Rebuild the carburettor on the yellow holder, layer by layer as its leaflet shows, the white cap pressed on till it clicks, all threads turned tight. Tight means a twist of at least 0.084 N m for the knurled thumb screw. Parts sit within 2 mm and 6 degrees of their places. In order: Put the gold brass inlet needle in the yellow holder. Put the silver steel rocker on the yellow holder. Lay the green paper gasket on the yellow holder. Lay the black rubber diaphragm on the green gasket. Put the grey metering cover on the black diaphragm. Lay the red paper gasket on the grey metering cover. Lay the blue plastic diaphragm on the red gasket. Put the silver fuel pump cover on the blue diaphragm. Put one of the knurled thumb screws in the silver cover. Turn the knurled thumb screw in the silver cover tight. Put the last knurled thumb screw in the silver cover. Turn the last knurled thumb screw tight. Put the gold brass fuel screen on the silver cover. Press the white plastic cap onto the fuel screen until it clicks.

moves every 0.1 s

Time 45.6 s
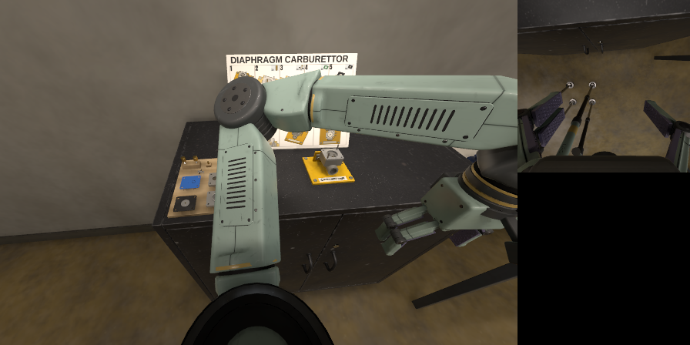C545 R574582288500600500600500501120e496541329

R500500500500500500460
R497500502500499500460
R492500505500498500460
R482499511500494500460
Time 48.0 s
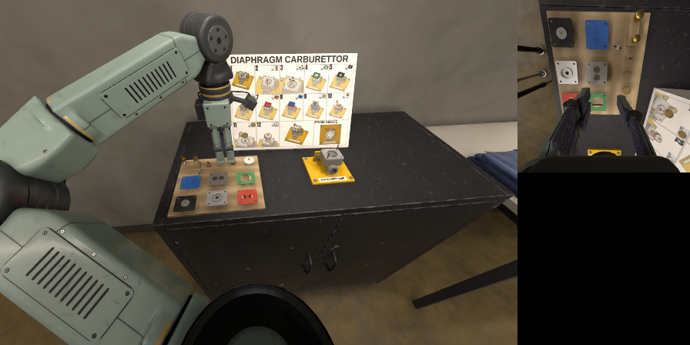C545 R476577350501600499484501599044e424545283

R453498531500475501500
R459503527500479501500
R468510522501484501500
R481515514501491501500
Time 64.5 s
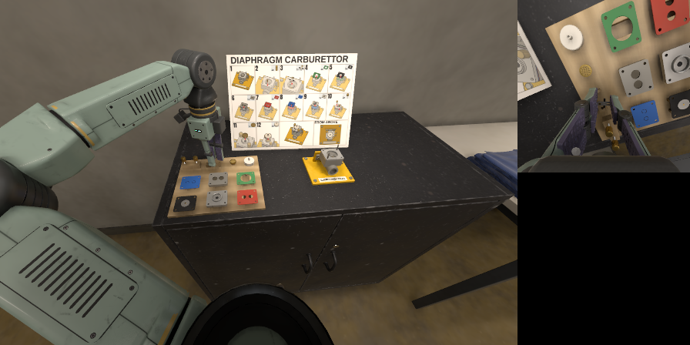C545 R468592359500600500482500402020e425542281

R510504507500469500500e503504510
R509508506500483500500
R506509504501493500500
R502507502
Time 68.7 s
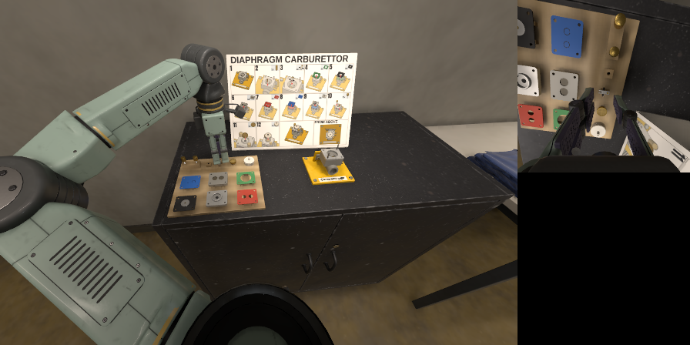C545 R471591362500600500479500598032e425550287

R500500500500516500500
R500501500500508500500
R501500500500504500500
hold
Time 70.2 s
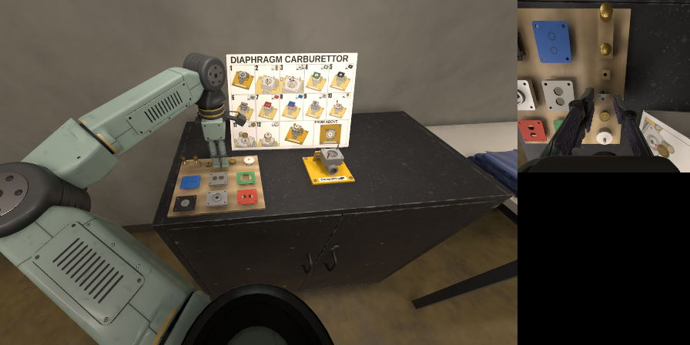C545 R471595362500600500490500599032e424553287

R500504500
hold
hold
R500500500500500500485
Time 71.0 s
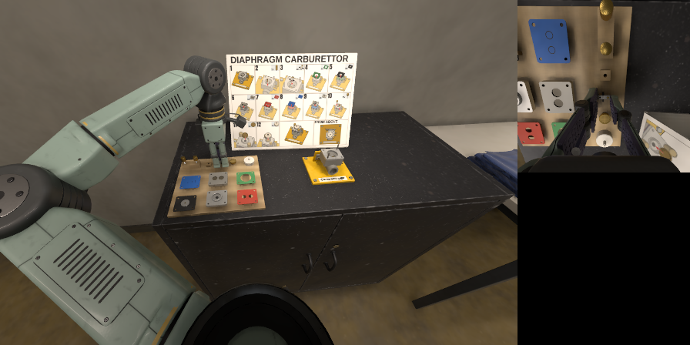C545 R471596362500600500489500599020e423553287

hold
R500500500500500500497
R500500500500500500497
R500500500500500500497
R500500500500500500497
R500500500500500500497
R500500500500500500497
R500500500500500500497
R500500500500500500497
R500500500500500500497
R500500500500500500497
R500499500500500500497
R500494500500500500497
R500486500500500500497
R502474500500500500497
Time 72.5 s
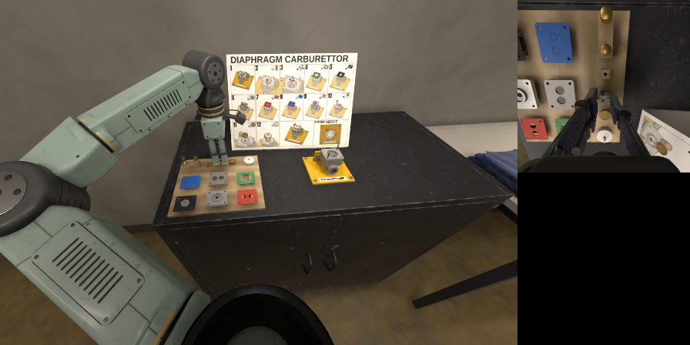C545 R471592362500600500489500599020e424552287

R506465500500500500497
R521465499500500500497
R538472498500500500497
R551483497
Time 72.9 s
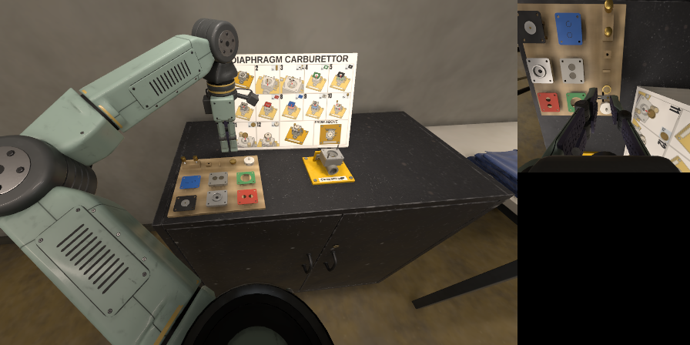C545 R482579361500600500490500599020e429545291

R555491497
R557495497
R557495498
R557495498
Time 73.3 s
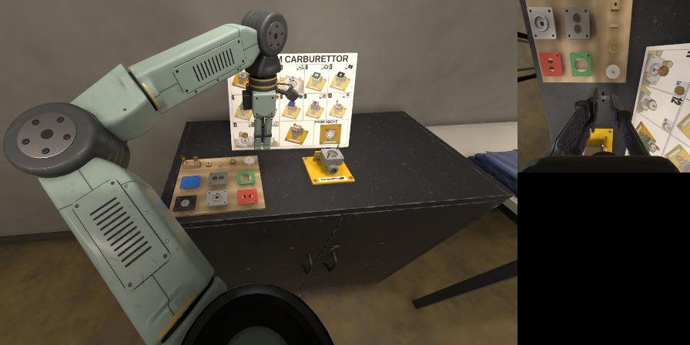C545 R506577360499600500490500599020e439539301

R556495498
R557495497
R558495497
R557495497e537502528
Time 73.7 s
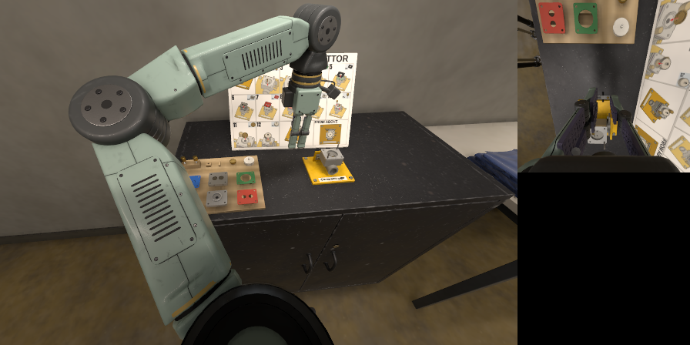C545 R529575359499600500489500599020e453535311

R556495497500501499500e539505528
R558496497e543501524
R555498497
R541509498
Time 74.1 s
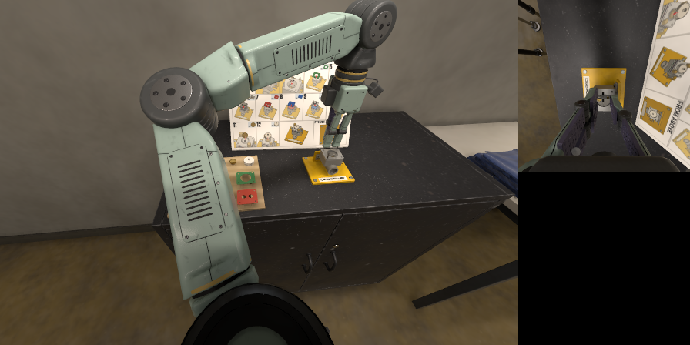C545 R552573358500600499490501600020e471535321

R527521499
R512524500
R504518500
R499510500
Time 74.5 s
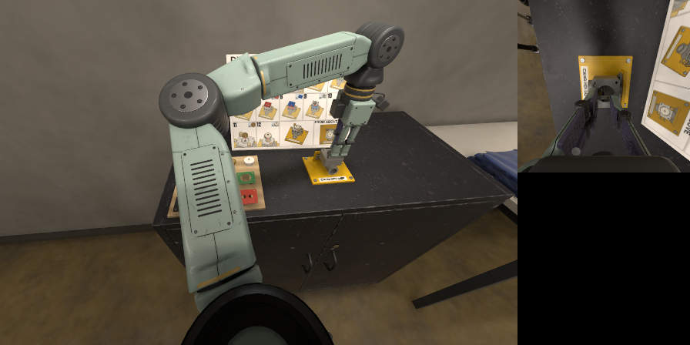C545 R557582357500600500490500600020e475538324

R499506500
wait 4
R500500500
hold
hold
hold
R500501500
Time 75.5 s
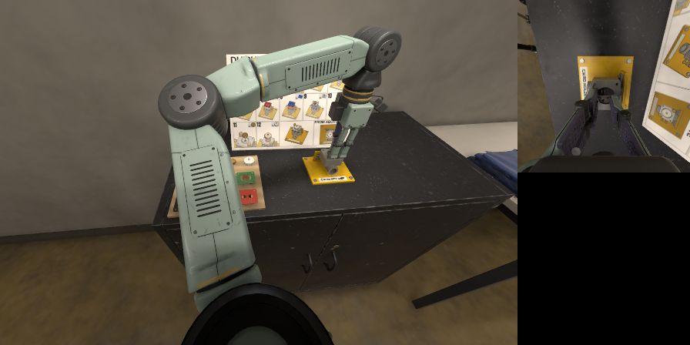C545 R557583357500600500490500600020e475539324

hold
hold
hold
R500500500500500500510
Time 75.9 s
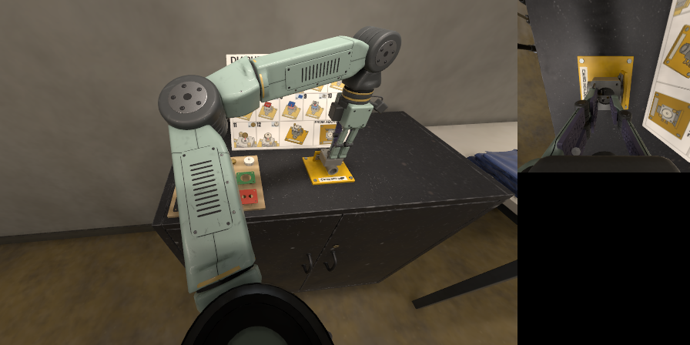C545 R557583357500600500490500600020e474539324

R500500500500500500507
hold
hold
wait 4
R500494500
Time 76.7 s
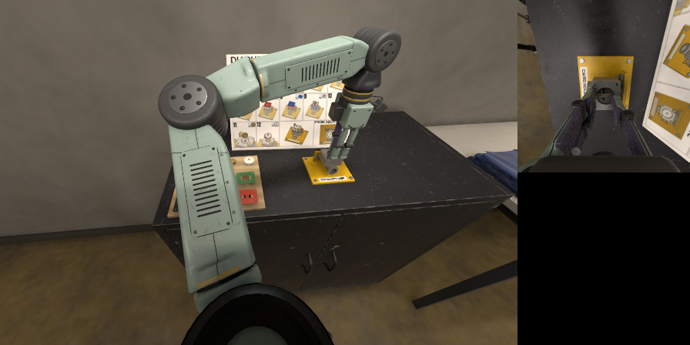C545 R557583357500600500490500600027e474539324

R499488500
R496478499
R489474498500500500531
R473482495
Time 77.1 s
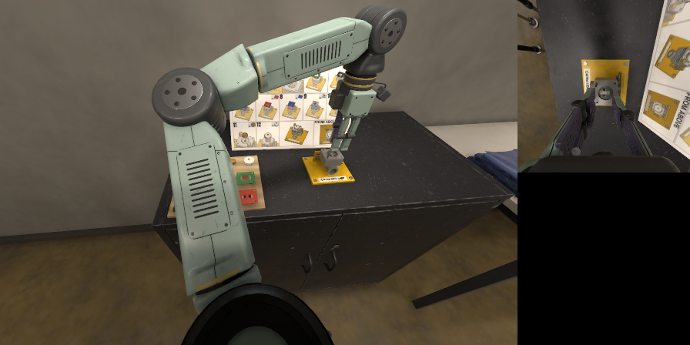C545 R554574357500600500490500600030e474536323

R458494492
R450503491
R449505491
R451506491
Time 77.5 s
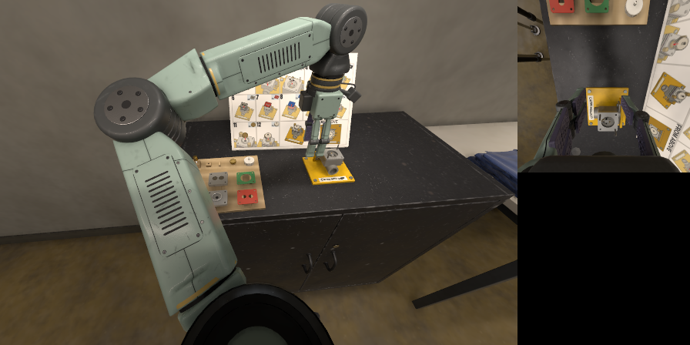C545 R534575353501600500490500600058e458537315

R451506491
R449507491
R449506491
R451506491
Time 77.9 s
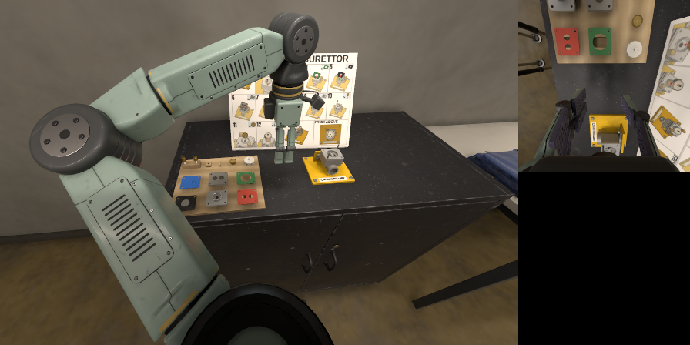C545 R513577349501600500490500600058e441541305

R451506491
R452508491
R454512491500499501500e473507466
R468521494e481500470
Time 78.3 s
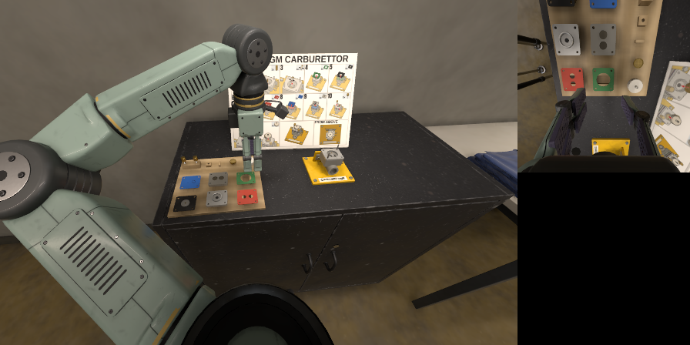C545 R494582346501600501490500599058e429547292

R483527497e488502481
R494525499
R499517500
R500509500
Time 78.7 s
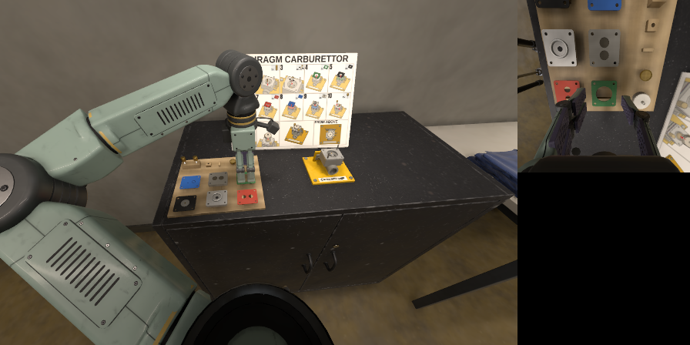C545 R492591345500600500490500599058e425548287

R500505500
hold
hold
hold
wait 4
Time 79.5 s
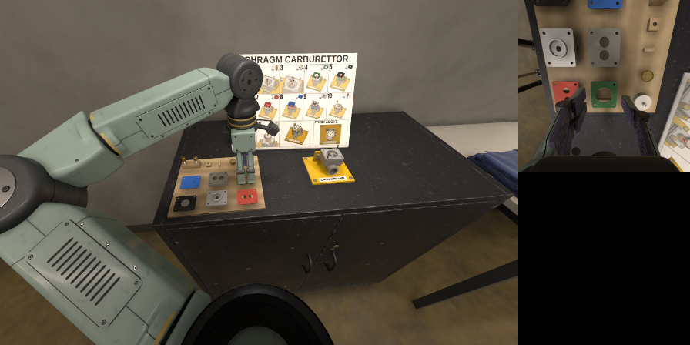C545 R492591345500600500490500599058e425549287

R500506501
R500512501
R500513500
R500509500
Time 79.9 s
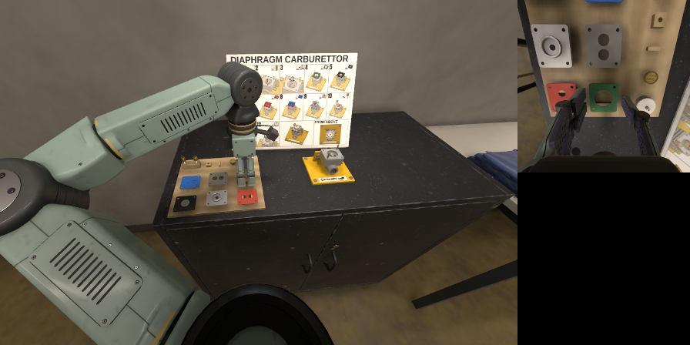C545 R492595346500600500490500599058e424550287

R500505500
R500503500
hold
hold
R500500500500500500487
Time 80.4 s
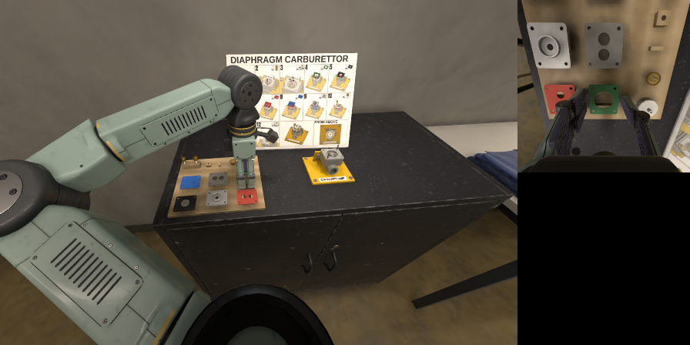C545 R492597346500600500490500599058e424551287

hold
hold
hold
hold
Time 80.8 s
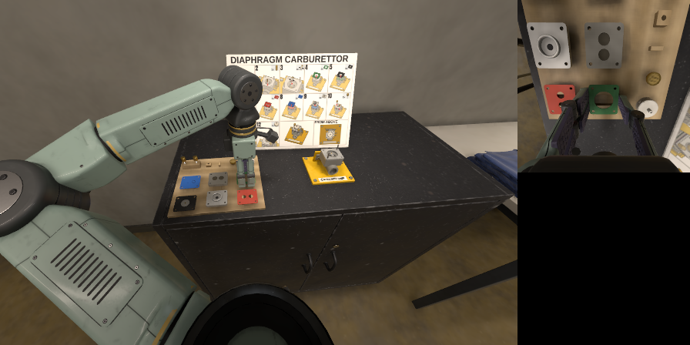C545 R492597346500600500490500599048e424551287

hold
R500500500500500500497
R500500500500500500497
R500500500500500500497
R500500500500500500497
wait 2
R500494500
R500487500
R501476500
R503468501
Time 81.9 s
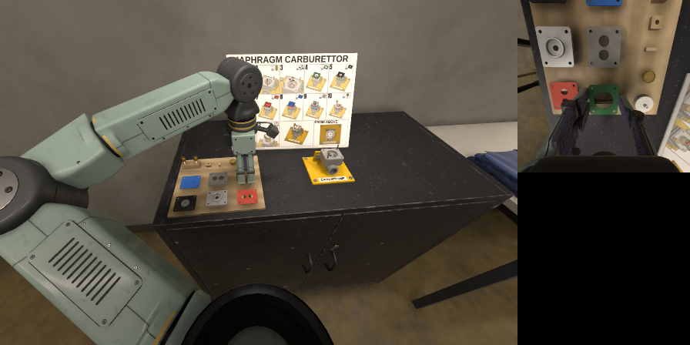C545 R492592346500600500490500599048e425549287

R514465503
R527468505
R541477508
R547487509
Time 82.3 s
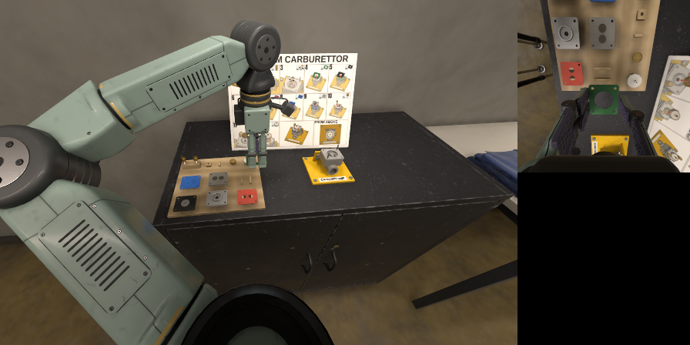C545 R502579348500600500490500599048e433541294

R550493510
R550494510
R550493510500501499500
R551493510e537502534
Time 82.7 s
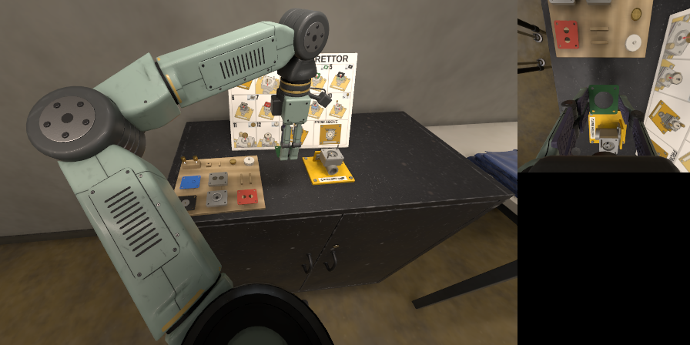C545 R522576352500600499490501600048e447535306

R550493510e539505533
R551494510e542500528
R549494509
R548495509
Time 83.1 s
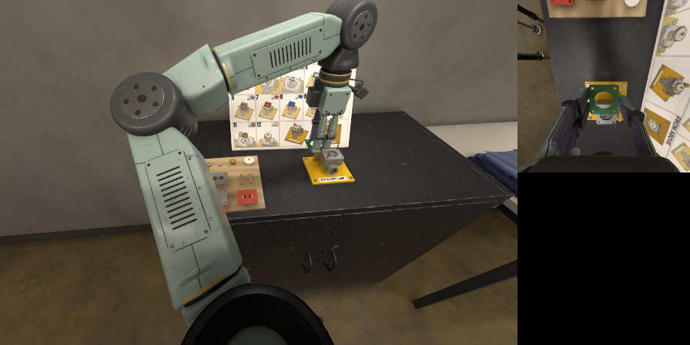C545 R543573356500600499490501600048e465535318

R539503508501500500500
R529511506
R515515503
R505514501
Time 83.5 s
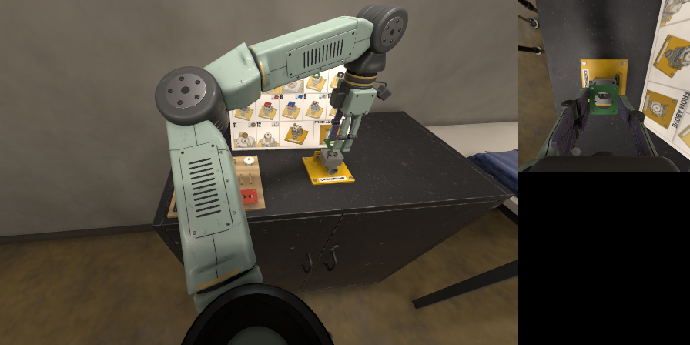C545 R556576358499600499490500600048e475536323

R500509500
R499505500
hold
hold
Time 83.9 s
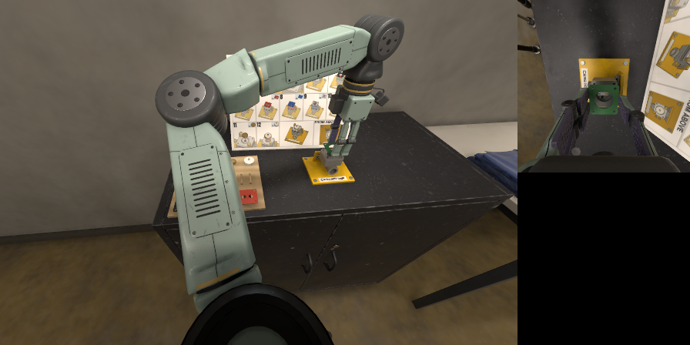C545 R556579358500600500490500600048e475537323

hold
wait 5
R500501500501500501500
hold
R500502500501500501500
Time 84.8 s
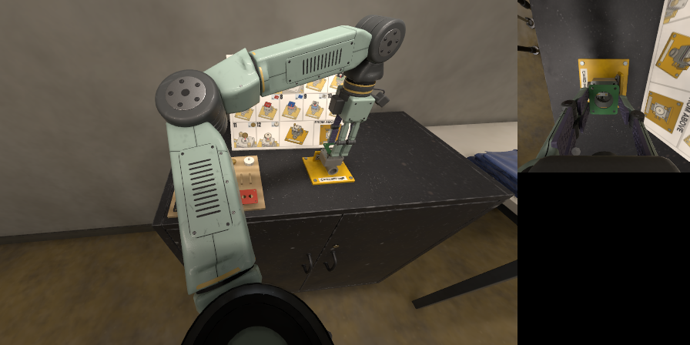C545 R556579358499600501490499600048e475536323

R500502500
R500502500
R500503500
R500504500
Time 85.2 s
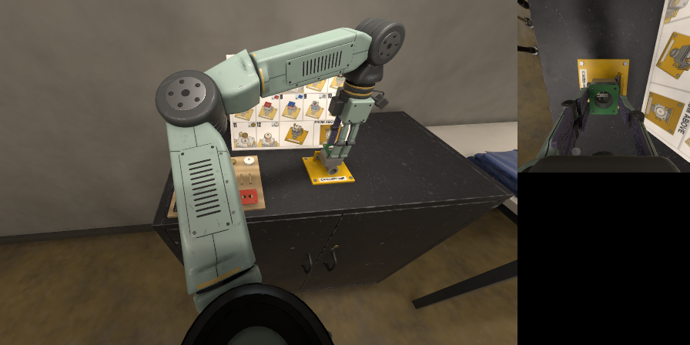C545 R556580358499600501490499600048e475537323

R500505500
R500505500
R500505500
R500505500
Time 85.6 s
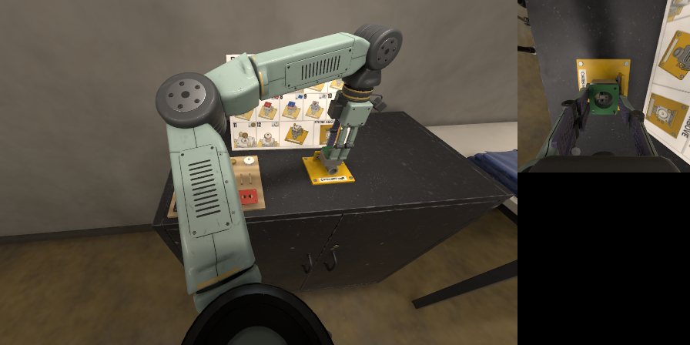C545 R556582358499600501490499600048e474537324

R500505500
R500504500
hold
R500501500
R500501500
hold
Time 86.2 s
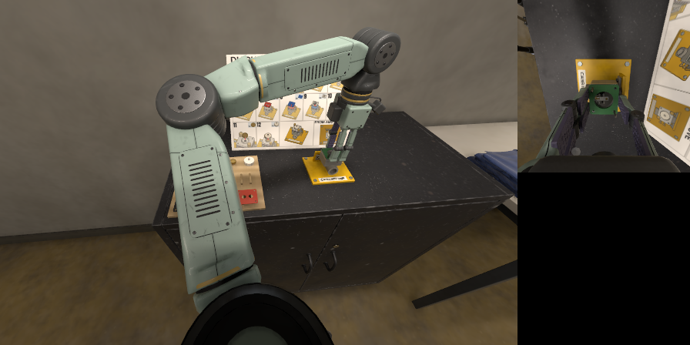C545 R556584358499600501490499600048e474538324

hold
R500500500500500500507
hold
hold
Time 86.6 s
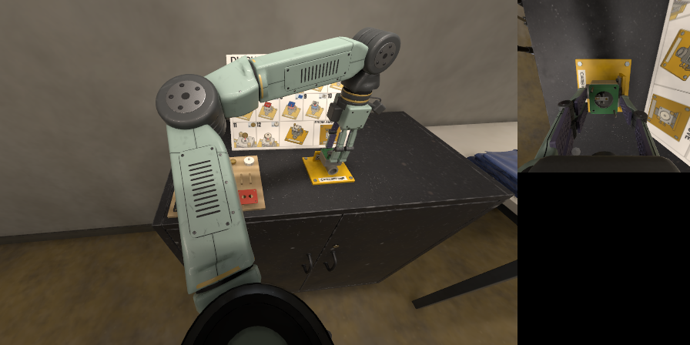C545 R556584358499600501490499600055e474538324

hold
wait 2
R500494500
R499487500500501500500
R495477498500503500500
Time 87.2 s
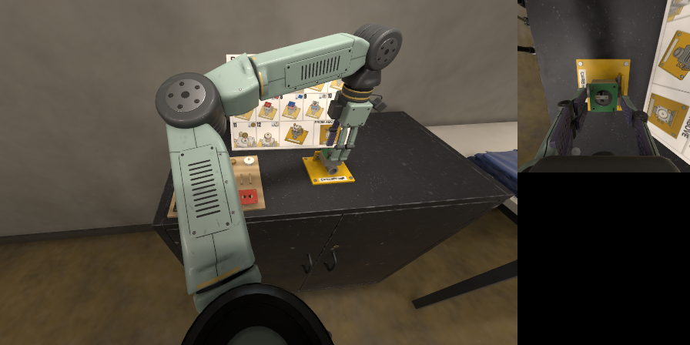C545 R556581358499600501491499600055e474537323

R487473496500506500509
R472481490500512500500
R457494485500518500500
R449503483499522500500
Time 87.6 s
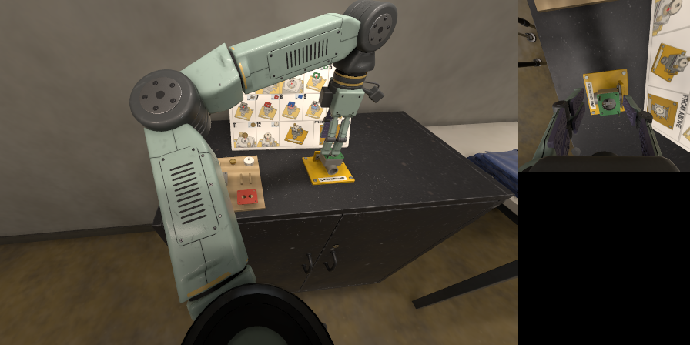C545 R545574354499600502507498600064e465536319

R448505483499523500500
R448506482499523501500
R447506482499523501500
R447506482499523501500e457511468
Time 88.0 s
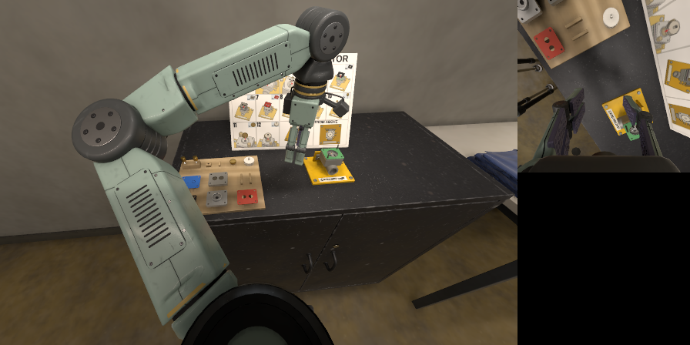C545 R524576347500600502539498592064e446544311

R448506482499523500500e460507463
R448505482499523501500e462502457
R447506482499523501500e465502454
R449506482499522501500e469501452
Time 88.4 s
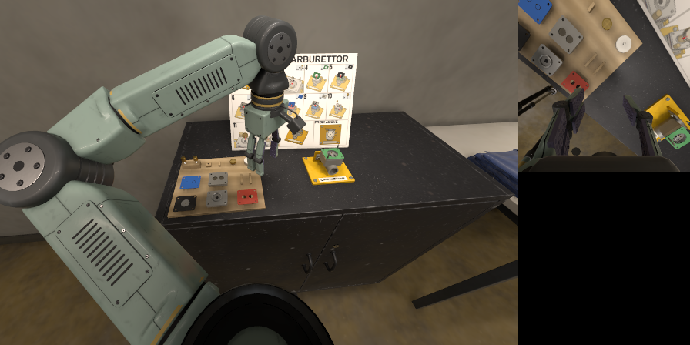C545 R503578340500600502566499575064e430546293

R448506482499523500500e472502449
R447505482499523500500e476501447
R449505482499522501500e482496446
R449505482499523501500e485498446
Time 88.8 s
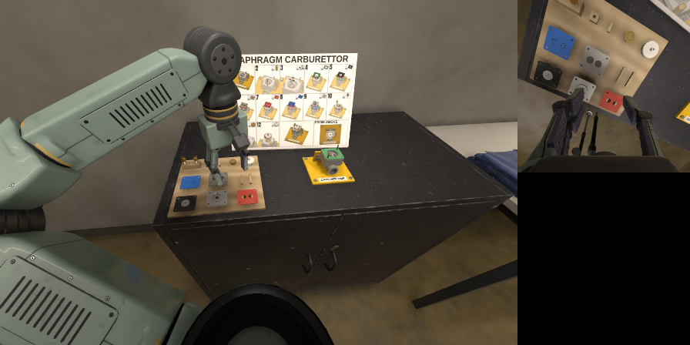C545 R481580332501600501587499550064e419547271

R448505482499523501500e489500448
R449505483499522500500e492502451
R450506483499522501500e494504455
R461513487500517501500e496507466
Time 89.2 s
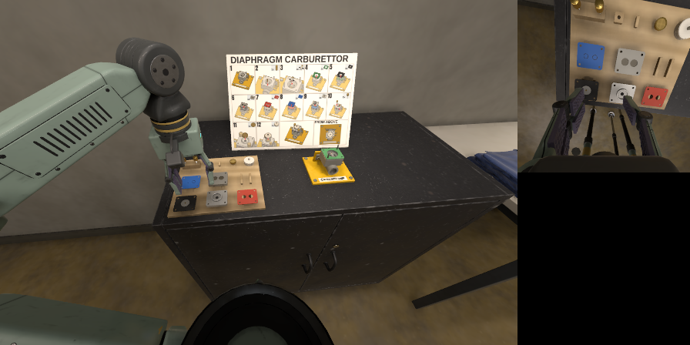C545 R460582325501600500598499520064e415548251

R474521491500511501500e499503474
R488522496e500501484
R496516498e500501494
R500509500500500500500
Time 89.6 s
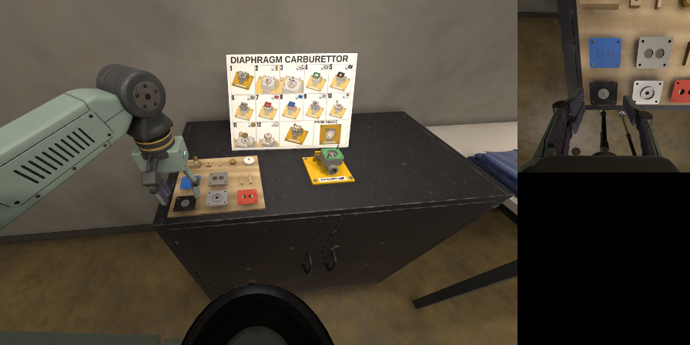C545 R453590323500600500599500510064e415549243

R500505500
R500502500
hold
hold
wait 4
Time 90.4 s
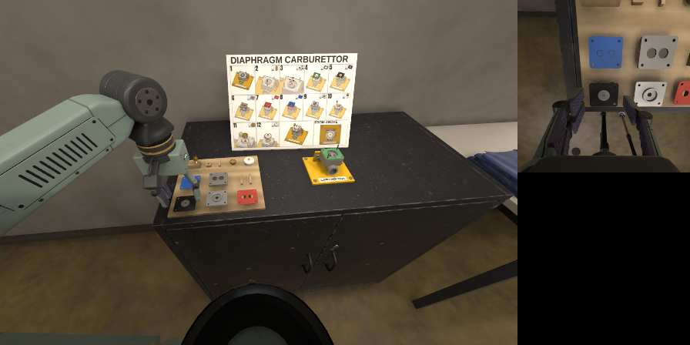C545 R453592323500600500599500510064e415550243

R500504500
R500508500
R500510500
R500510500
